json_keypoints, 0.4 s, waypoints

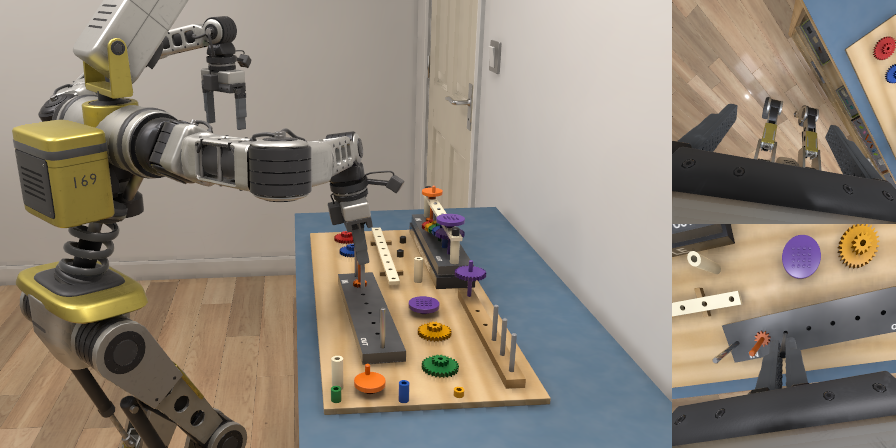R 304 -409 114, 13 -10 -99, -61 -79 0, 6. L 387 116 290, 0 0 -100, 0 -100 0, 110. Base. Camera -598 -1260 610, 66 67 -33, 71 -70 -1
{"right": {"points": [287.7, -396.3, 231.8, 311.7, -398.2, 113.5, 295.7, -419.1, 113.5]}, "left": {"points": [386.7, 115.6, 410.3, 386.9, 50.6, 290.3, 386.7, 180.6, 290.3]}, "base": [0.0, 0.0, 0.000]}

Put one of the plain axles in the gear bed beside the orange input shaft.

{"right": {"points": [289.1, -396.9, 226.5, 311.5, -401.5, 108.2, 299.0, -417.5, 108.2]}, "base": [0.4, 0.5, 0.000]}
